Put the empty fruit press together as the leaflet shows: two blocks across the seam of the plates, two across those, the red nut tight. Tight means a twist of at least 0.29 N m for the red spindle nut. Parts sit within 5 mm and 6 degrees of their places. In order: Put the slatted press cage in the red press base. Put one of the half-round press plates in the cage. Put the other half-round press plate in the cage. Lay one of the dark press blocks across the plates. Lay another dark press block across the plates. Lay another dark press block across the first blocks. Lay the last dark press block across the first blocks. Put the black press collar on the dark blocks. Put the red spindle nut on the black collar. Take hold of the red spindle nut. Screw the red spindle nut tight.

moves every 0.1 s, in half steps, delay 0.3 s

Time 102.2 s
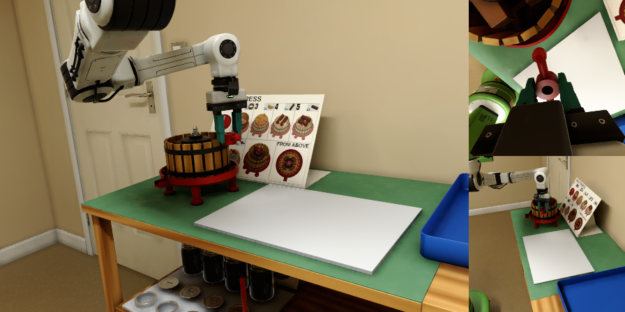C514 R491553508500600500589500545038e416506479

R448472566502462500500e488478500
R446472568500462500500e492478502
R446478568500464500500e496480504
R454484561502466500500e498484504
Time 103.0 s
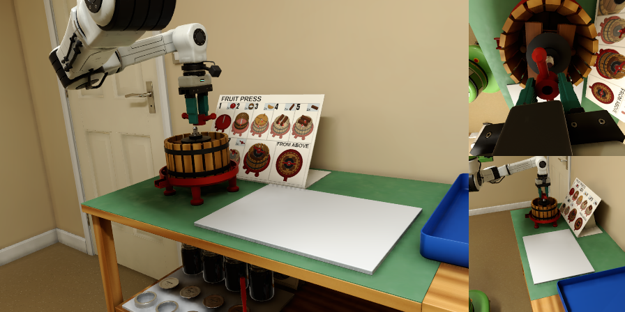C514 R470544535500600500552500585038e411498479

R498498502
hold
hold
R500506500
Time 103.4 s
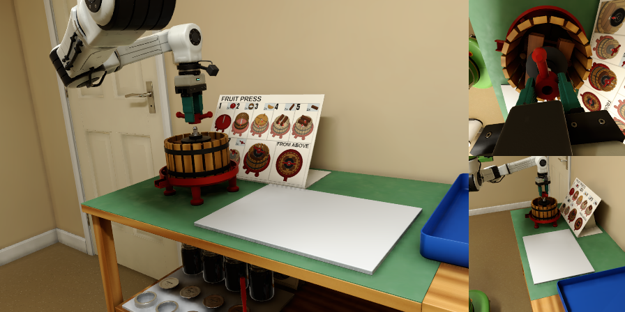C514 R467544539500600500543500590038e411497479

R500514500498500502500
R500518500
R500516500
R500512500
R500508500500508500500
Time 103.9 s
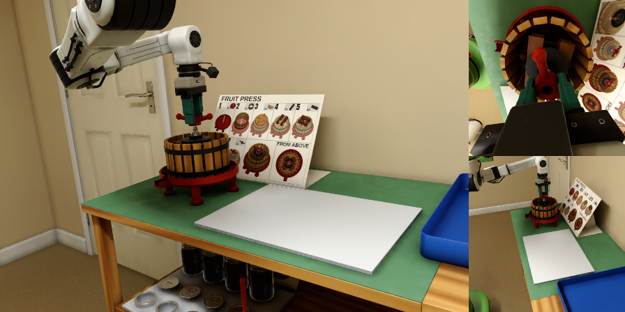C514 R467545539500600500543500590038e412498479

R500504500500546500500
R500502502500588500500e496482504
R500502502500608500500
R500502502500612500500
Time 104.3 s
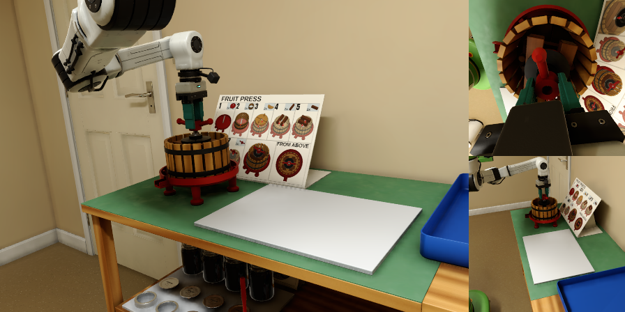C514 R467549539500600500545501589038e412500479

R500502502500612500500e496484502
R500502502500612500500
R500502502500612500500
R500502502500612500500e496482502
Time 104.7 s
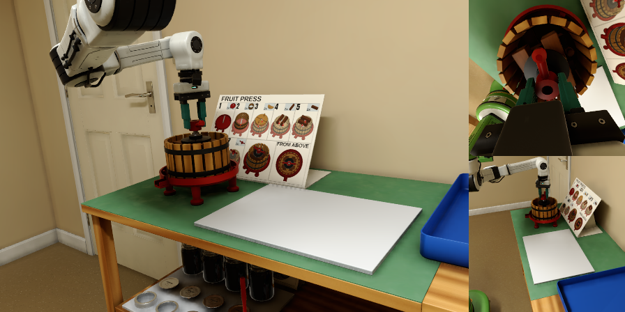C514 R467549539500600500593501538038e411497479

R500502502500612500500
R500502500500612500500
R500502500500614500500e498486502
R500502500500614500500
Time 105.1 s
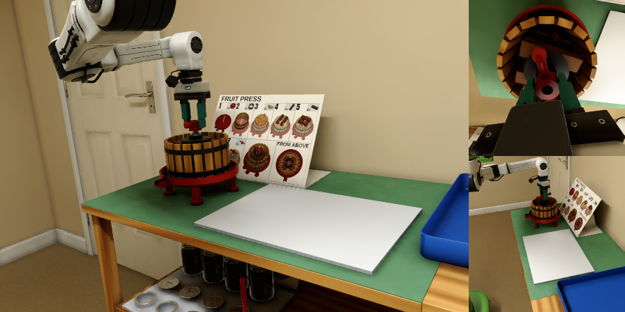C514 R467549539500600500590500457038e410493480

R500502500500612500500
R500500500500612500500e500492502
R500500500500612500500
R500500500500604500500e498484502
